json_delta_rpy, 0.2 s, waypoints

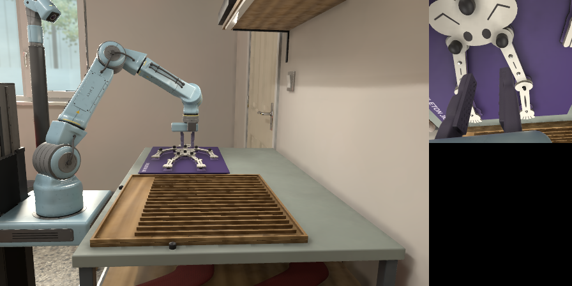R 502 219 933, 0 0 -100, 100 9 0, 28. Base. Camera 495 -1087 1173, 8 98 -18, 100 -7 2

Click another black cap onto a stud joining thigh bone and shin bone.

{"arm": {"position": {"x": -33.5, "y": -50.5, "z": 7.4}, "rotation": {"roll": 0.0, "pitch": 0.0, "yaw": 11.4}}, "base": {"forward": 0.0, "left": -0.1, "turn_left": 0.0}}
